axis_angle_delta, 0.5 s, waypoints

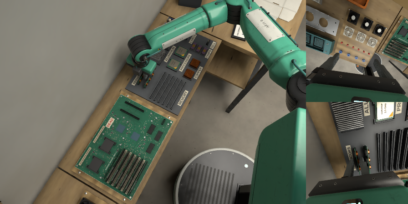R 576 -354 17, 0 0 -100, -97 22 0, 20. L 511 333 224, 0 0 -100, 0 -100 0, 110. Base. Camera 399 97 981, 10 -33 -94, -96 -27 0

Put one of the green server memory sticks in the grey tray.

right position: 0.0 0.6 2.4
left position: 0.0 0.0 0.0; rotation: 0.06 -1.00 -0.08 0.1
base: 0.0 0.0 0.0
